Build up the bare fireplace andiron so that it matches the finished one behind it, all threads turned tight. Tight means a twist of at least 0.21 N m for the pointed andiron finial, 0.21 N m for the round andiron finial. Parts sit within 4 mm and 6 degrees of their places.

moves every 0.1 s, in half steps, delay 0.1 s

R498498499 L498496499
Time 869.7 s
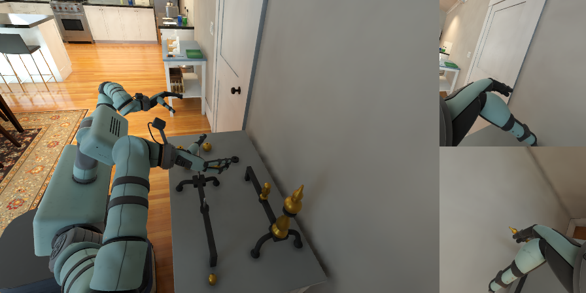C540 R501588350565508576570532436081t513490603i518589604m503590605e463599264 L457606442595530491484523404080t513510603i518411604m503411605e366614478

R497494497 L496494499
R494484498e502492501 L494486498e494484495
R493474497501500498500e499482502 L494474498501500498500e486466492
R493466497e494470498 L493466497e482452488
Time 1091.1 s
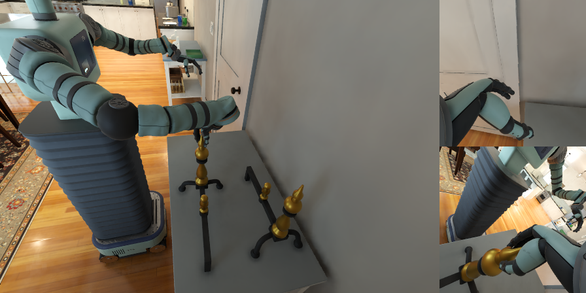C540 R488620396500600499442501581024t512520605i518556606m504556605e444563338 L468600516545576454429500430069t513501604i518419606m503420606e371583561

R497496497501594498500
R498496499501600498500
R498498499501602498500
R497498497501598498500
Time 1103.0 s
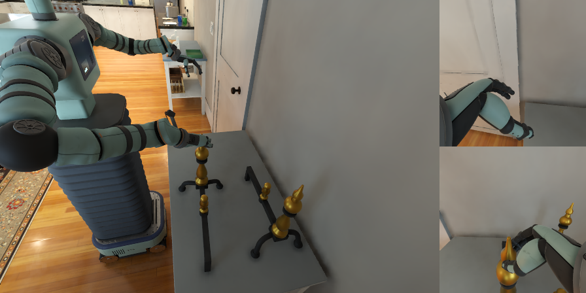C540 R488620395509574566599500486023t509523603i517558605m503558605e417563314 L468599516545576454429500430069t513501604i518419606m503420606e371583561

R496500499498538499500
R494498498500536497500t510527489i499479492m501486495
R495498496501524498500
hold
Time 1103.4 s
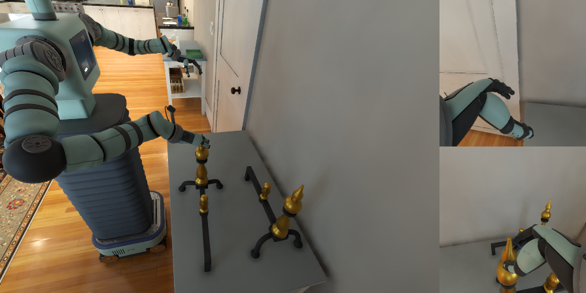C540 R488620395527574561592500460023t508523603i517558605m503559606e416572316 L468600516545576454429500430069t513501604i518419606m503420606e371583561

hold
R497498497500518500500
R494498498500532500500t511527490
R494498498498524499500
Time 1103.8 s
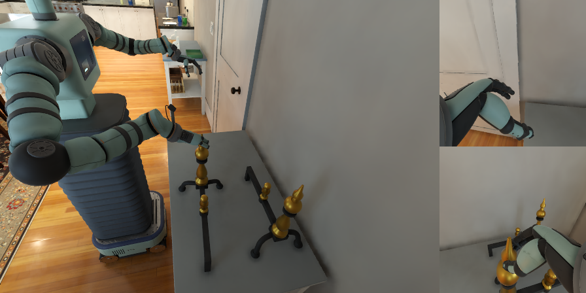C540 R488620395533574558587501450023t508523603i517558605m504559606e416578318 L468599516545576454429500430069t513501604i518419606m503420606e371583561

hold
Rt512527490
hold
R497498500501504498500
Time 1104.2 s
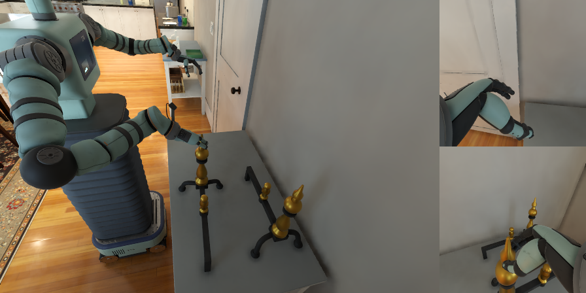C540 R487620395537575555583500445022t509523603i517558605m504558606e416579319 L469599516545576454429500430069t513501604i518419606m503420606e371583561

R496498502501518498500e496542520
R496498502500530500500e491576537
R496498502500524500500t513527489i500478492m500488495
R499498504
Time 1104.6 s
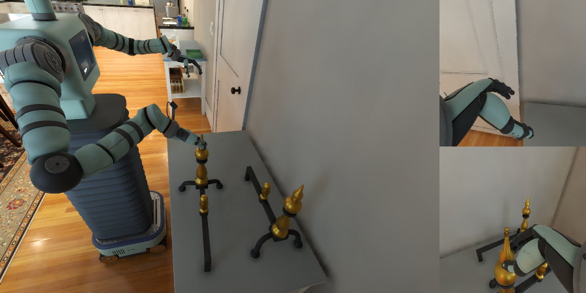C540 R487620394544574550575500434021t509523603i517558605m504556605e414589323 L468599516545576454429500430069t513501604i518419606m503420606e371583561

hold
hold
Rt507514496i500489497m500495498e497512507
Rt499500500i499500500m500500501e492518509
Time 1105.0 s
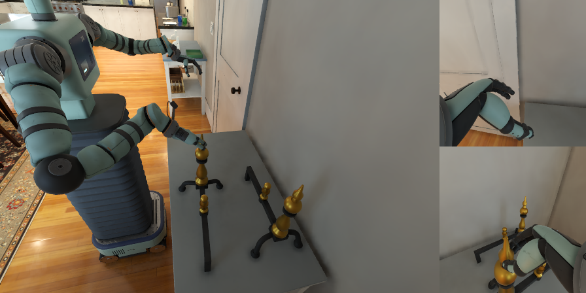C540 R487620394545574550574500433021t509523603i517558605m504556605e415589323 L468599516545576454429500430069t513501604i518419606m503420606e372583561

R501498506500500500500t500499500i500501500m500501500e492518509
Rt501499500i500501500m500502500e492516507
Rt501498500i500501500m500502500
R500498503500496500500t501497500i500502500m500503500
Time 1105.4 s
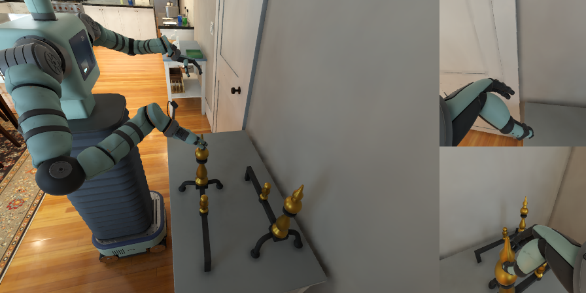C540 R487620395545574550574500433026t508521603i517560606m503558605e413592325 L468599516545576454429500430069t513501604i518419606m503420606e371583561

R502498501500486500500t503491501i500508500m500508500
R501498498500476500500t504490501i500507500m500508500
R500496497500472500500t503494501i500503500m500505500
R500496497500468500500t502499501m500501500
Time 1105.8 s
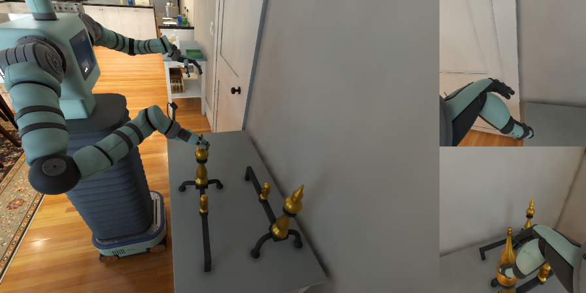C540 R488620395537575556584500445042t511512604i517567606m503566605e412586320 L469599516545576454429500430069t513501604i518419606m503420606e371583561

R500498497500468500500t501501500
R501498498501468498500
R501496498501468498500
R501496498500468500500
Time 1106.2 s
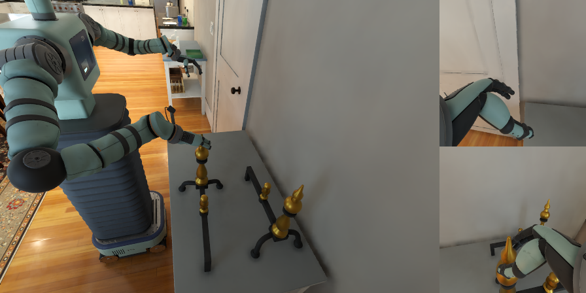C540 R488620395522574563594499467041t512513604i517566606m503566605e412577316 L468599516545576454429500430069t513501604i518419606m503420606e371583561

R501496498502468501500
R500496500502466501500
R500496500500466500500
R501496498500470500500
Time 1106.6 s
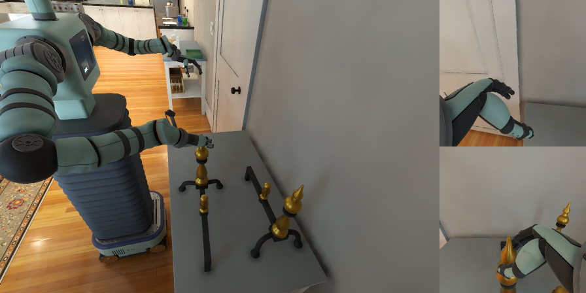C540 R488620395507574566599500489041t512513604i517566606m503566605e414569314 L468599516545576454429500430069t513501604i518419606m503420606e371583561

R501496498500474500500
R500496500500480500500
R500496500500488500500
hold
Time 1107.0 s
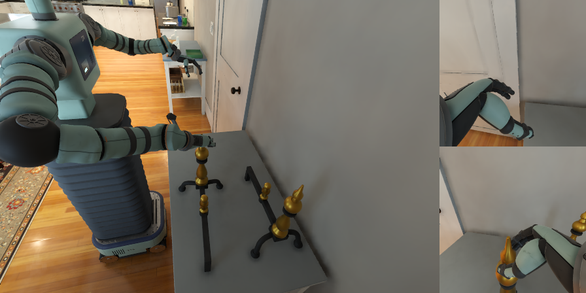C540 R488620395496574567600500506041t512513604i517566606m503566605e420559315 L469599516545576454429500430069t513501604i518419606m503420606e371583561

hold
hold
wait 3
Rt500505500i500494500m500495500
hold
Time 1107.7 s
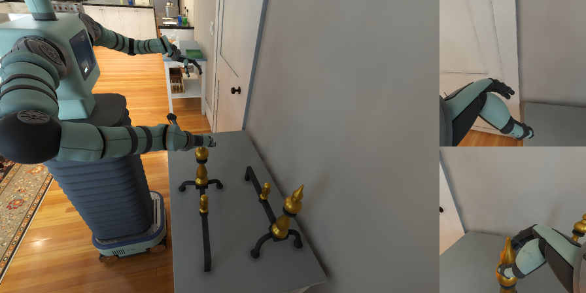C540 R488620395495574567600500507039t512514604i517565606m503565605e420557315 L469599516545576454429500430069t513501604i518419606m503420606e371583561

Ri500494500m500495500
Rt500504500i500493500m500495500
Rt500504500i500493500m500495500
Rt500504500i500497500m500494500
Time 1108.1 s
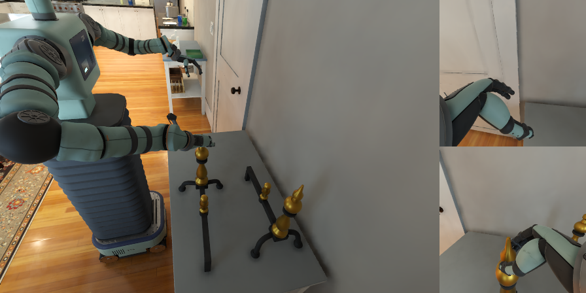C540 R488620395495574567600500507027t512519604i517558606m503559606e420557315 L469599516545576454429500430069t513501604i518419606m503420606e371583561

Rt501500500i500496499m500499500
Rt501511497i500489497m500496498
Rt502523493i500482494m500493497
Rt503530488i499478491m500490495
Ri499478491m501491496
Rt503530489i499477491m501490497
R496496499t503529489
hold
R496496499500502500500
